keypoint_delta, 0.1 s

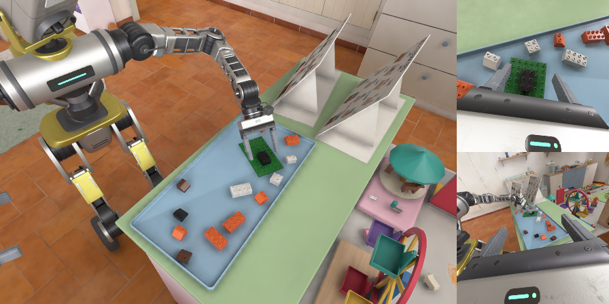R -371 431 209, 81 17 56, 57 -3 -82, 110. L 113 714 602, 26 72 -65, -93 0 -37, 84. Base. Camera 774, 0 76 65, 100 0 0

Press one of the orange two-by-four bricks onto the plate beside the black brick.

R500500500 L493486470474498505483498477
